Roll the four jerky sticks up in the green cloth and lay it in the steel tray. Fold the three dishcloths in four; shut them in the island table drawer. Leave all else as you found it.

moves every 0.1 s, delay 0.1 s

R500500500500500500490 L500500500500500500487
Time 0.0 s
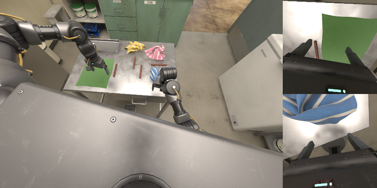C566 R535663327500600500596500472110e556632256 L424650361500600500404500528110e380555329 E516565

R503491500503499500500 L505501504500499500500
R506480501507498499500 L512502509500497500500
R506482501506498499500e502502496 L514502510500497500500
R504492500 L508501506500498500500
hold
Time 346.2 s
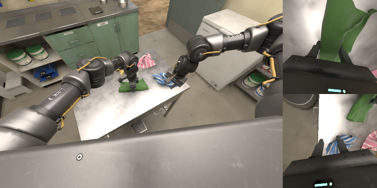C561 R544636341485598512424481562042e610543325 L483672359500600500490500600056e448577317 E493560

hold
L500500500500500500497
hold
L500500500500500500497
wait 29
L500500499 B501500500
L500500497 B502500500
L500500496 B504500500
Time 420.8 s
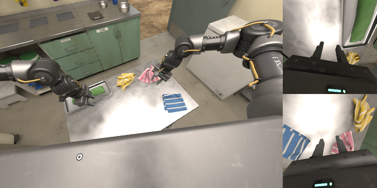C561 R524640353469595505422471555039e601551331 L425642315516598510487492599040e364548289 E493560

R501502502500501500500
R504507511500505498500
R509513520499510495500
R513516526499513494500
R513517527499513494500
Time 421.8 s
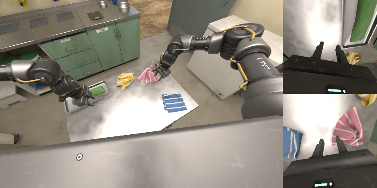C561 R532651371485598510440483578039e589557334 L425642315516598511487492599040e364548289 E493560

R512516526499513494500
R512516526499513493500
R511515523500512494500
R507510515500508496500
hold
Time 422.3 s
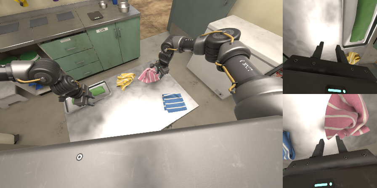C561 R538658383498599510457490590039e577562336 L425643315516598510487492599040e364548289 E493560

hold
R502501500
hold
R503502498503500502500e507496500
R503503493509500504500
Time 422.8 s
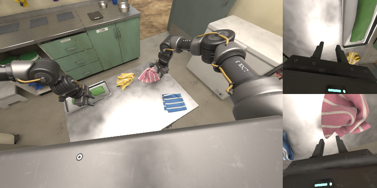C561 R538659384499599510458490590039e578561336 L425642315516598510487492599040e364548289 E493560

R504503489513500507497
R505503487514500508500
R505503489514500508500
R503504491514500508500
R502504493515500508496
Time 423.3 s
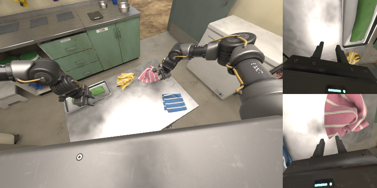C561 R539660379488594532461466585036e598564331 L424642315516598510487492599040e363548289 E493560

R501505495514500508500
R501505497514500508500
R500505499514500508500
R500506500513500507500
R501507501509500505500
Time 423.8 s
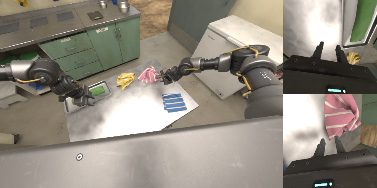C561 R540661377477581554467441574032e611572323 L424642315516598510486492599040e364548289 E493560

R502508502507500503500
R500509503506500503500e496509499
R499511504505500503500
R498510505505500503500
R498509504504500502500
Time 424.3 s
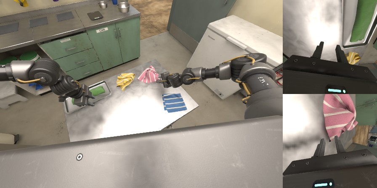C561 R539666378472573563471431567032e611577321 L424643315516598511487492599040e364548289 E493560

hold
R501502502
hold
hold
R499501504
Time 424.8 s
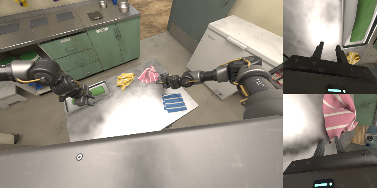C561 R539667379472571565472429565032e611579320 L424643315516598510487492599040e364548289 E493560

R497501509
R497501511
R497501511
R497502509
R498502507
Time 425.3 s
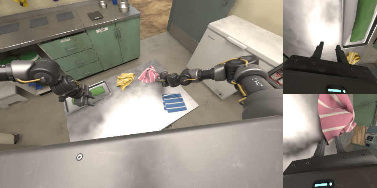C561 R537667384472571565472429565032e608579322 L424643315516598510487492599040e364548289 E493560

R499502504
R500501503500500500497
R501501501500500500508
R501501501
R501501500500500500495
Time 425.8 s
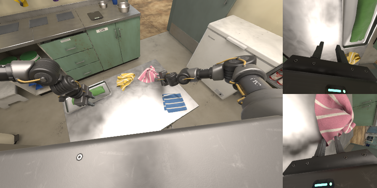C561 R537667385472571565472429565030e607579322 L424643315516598510487492599040e364548289 E493560

hold
hold
hold
R501502500500500500494
hold
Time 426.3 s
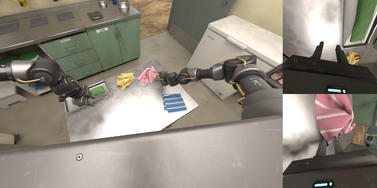C561 R537667385472571565472429565018e607579322 L424643315516598510487492599040e364548289 E493560

hold
hold
R501501500500500500496
R501502499
R502502499500500500496
R502503498
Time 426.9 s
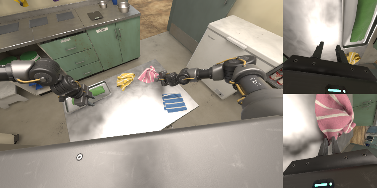C561 R537667385472571565472429565009e607579322 L424643315516598510487492599040e364548289 E493560

R502503498500500500497
R502504497
R502504498500500500495
R502503498
R502502499
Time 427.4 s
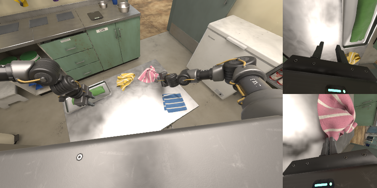C561 R537668383472571565471429565002e607580322 L424643315516598510487492599040e364548289 E493560

hold
hold
R501502500
hold
hold
hold
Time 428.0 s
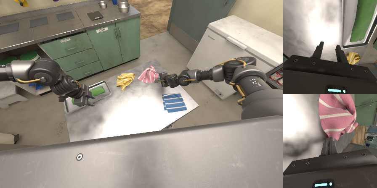C561 R537669383472571565471429565002e608580322 L424643315516598510487492599040e364548289 E493560

hold
R502492499499501500500
R502483497497502499500
R502477495496502499500e501480507
R501477493496502499500
R502476492496502499500
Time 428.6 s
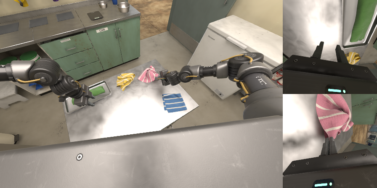C561 R538660381475574563472432568002e610574323 L424642315516598510487492599040e364548289 E493560

R501475491495503499500
R500473489495503498500
R498471487494503498500
R496469483494504498500e486473513
R494468481493504498500
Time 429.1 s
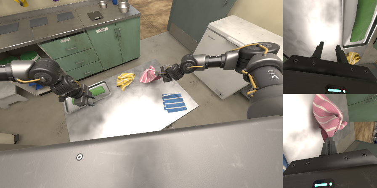C561 R537645375480579557475439575002e611563325 L424642315516598510487492599040e363548289 E493560

R492467478493504498500
R492467477493504498500
R491469476494504497500
R492473476494504497500
R492475476493504498500e465463514
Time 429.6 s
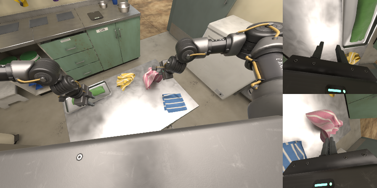C561 R532629363486585550478448582002e602549331 L424642315516598510487492599040e364548289 E493560

R493478476493505498500e464457511
R493480475493505498500e462450508
R492481473493505499500e461454505
R492482472493505499500e461454501
R492484472493505498500e462461500
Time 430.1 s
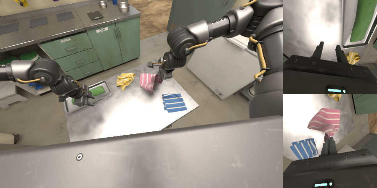C561 R528618350491591541484458589002e588528333 L425643315516598510487492599040e364548289 E493560

R492486471493505498500e464469499
R492488473493505499500e469478499
R495493482
hold
hold
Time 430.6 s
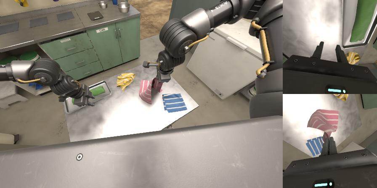C561 R524612339496594534489465593002e580518332 L425643315516598511487492599040e364548289 E493560

hold
hold
R501501500
hold
hold
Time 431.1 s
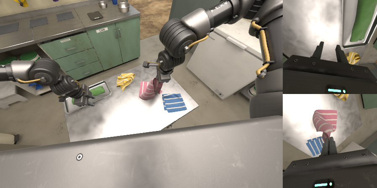C561 R524613339495594534489465593002e579518332 L424643315516598510487492599040e363548289 E493560

hold
hold
hold
hold
R502501500
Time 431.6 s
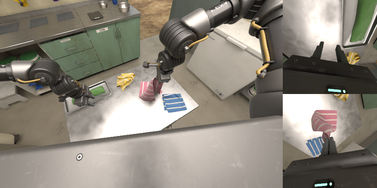C561 R524613339495594534489465593002e580518332 L425643315516598510487492599040e364548289 E493560

hold
hold
hold
hold
hold
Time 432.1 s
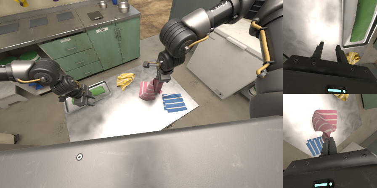C561 R524613339495594534489465593002e580518332 L425643315516598510487492599040e364548289 E493560

hold
hold
hold
hold
hold
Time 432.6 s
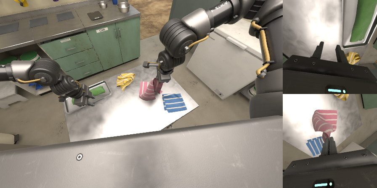C561 R524613339495594534489465593002e580518332 L425643315516598510487492599040e364548289 E493560

hold
hold
hold
hold
hold
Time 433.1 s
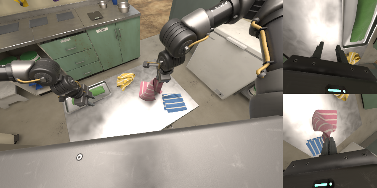C561 R524613339495594534489465593002e580518332 L425643315516598510487492599040e364548289 E493560

R501501502 L502500500
R500503509501497500500 L505499500499499500500
R500506517502494500500 L509498501499498500500
R501509522503492501500 L513498502499498500500
R503510524503492501500 L516498503499497500500
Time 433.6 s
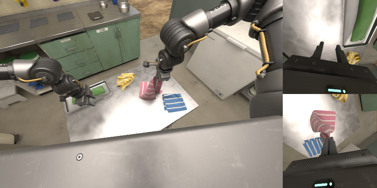C561 R524614345493593536483463591002e583522333 L427642315516598510485493599040e366548291 E493560

R504512524503492501500 L519499503499497500500
R504513524503492501500 L521499502499497500500
R507515525504491501500 L524500502498495499500
R510516527504489502500 L527501504497493499500
R515519529504488503500e525522496 L532501506497492499500
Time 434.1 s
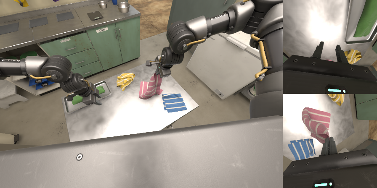C561 R526621357486591540469458585002e593531333 L438641317516598508477496597040e374548300 E493560

R519521530505488503500e529521493 L537500507497492499500
R523522527505488503500 L540500507497493499500
R524522523505488502500 L540501507497493500500
R524521520504489502500 L539501507497492500500
R523520517504490503500 L539501507497491499500
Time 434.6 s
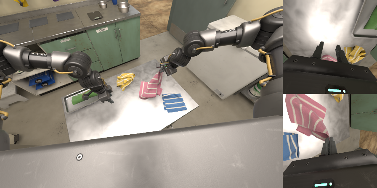C561 R536631370474587542455450574002e610543327 L456641320516599505464501593040e391550311 E493560

R524520515503490503500 L539502507497490499500e531501515
R524520513503490502500e518514489 L540503507497490499500
R524519511503490502500e515511490 L540503507497491500500
R524518509503490502500 L538503506497491499500
R524518507502491502500 L536504505497492499500
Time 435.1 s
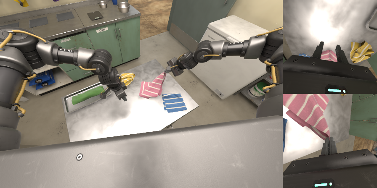C561 R548641376464584541445445563002e621551320 L476643323517599502448507585040e410551319 E493560

R523517506502492502500 L535504506498492500500
R522517505502493502500 L534505505499493500500
R521517504501494501500 L532505505499493500500
R519516504501494501500 L530505505499493500500
R517514503501494501500 L527505504499493500500
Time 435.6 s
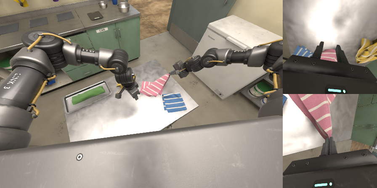C561 R559649379457582538439442554002e626556315 L492645326517599502438509578040e426555322 E493560

R511509502501496501500 L517504502
R505504501 L507502501500498500500
hold
hold
hold
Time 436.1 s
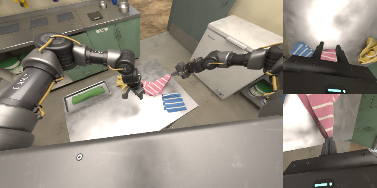C561 R561651379455581537438441552002e626558315 L496645326517599502434509575040e429556323 E493560

R500502502500499500500
L501501502
R502502501 L501501503
hold
L502501501
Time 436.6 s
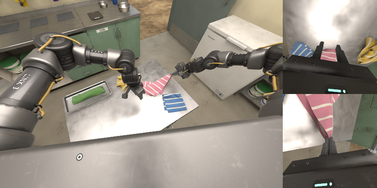C561 R562651379455581537437441551002e627558314 L496645327517599502435510575040e430556322 E493560

hold
hold
hold
R502502504 L508505506500499500500
R504503507 L517508510500497500500
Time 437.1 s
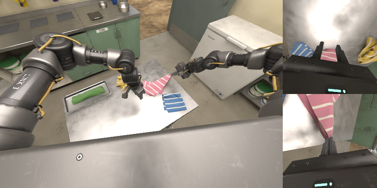C561 R562651380455581537437441551002e627558315 L497646327517599502434510575040e431556322 E493560

R506504509 L522510513499496500500
R507505509 L523510514499496501500
R507504508 L523510514499496501500
R507504507 L522510513500496501500
R506504508 L521510513500496500500
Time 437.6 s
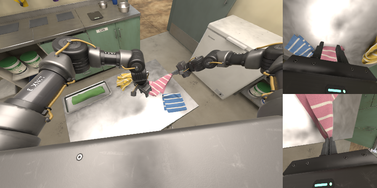C561 R564652383455581537437441551002e625559315 L508650334516599502429510570040e443560322 E493560

R505504509 L521510513500496500500e519503498
R505504509 L521510513500497501500
R506504509 L521510514500497501500
R506504509 L521510514499496500500
R505504509 L520509514499496500500
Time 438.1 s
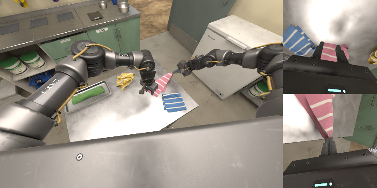C561 R566653388454581537437441551002e623560317 L517655340515599502425510565040e456563320 E493560

L513507510
R501502503
R500502502 L500502502
hold
hold
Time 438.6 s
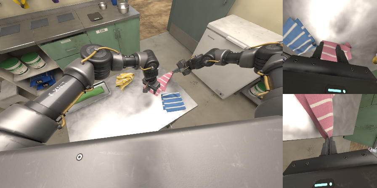C561 R565654390454581537437441551002e619561319 L519656343514599502423510564040e458564320 E493560

hold
hold
R502502501
R502502502
hold
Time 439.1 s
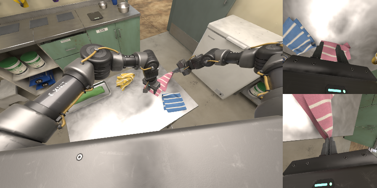C561 R566654390455581537437442551002e621561318 L520656343515599502423510564040e460564319 E493560

hold
hold
hold
L509509503504498499500
L517517505509497498497
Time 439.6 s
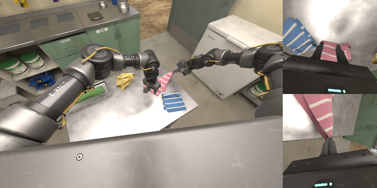C561 R566654390455581537437441551002e621561319 L521657343515599504423509563040e460565319 E493560

L520521506511497498500
L519519507512497497500
L514517507512497497500
L510515505511497497500
L507513504507498498500
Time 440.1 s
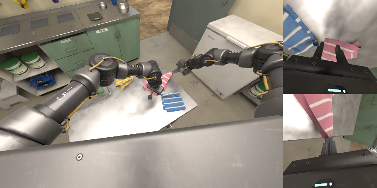C561 R565654390455581537437441551002e619561319 L528666346518595524420500560037e462572316 E493560

L505512503503499499500
L504511503e502510496
Re502496499 L503511502e501511496
L502509503e501508497
L501507504
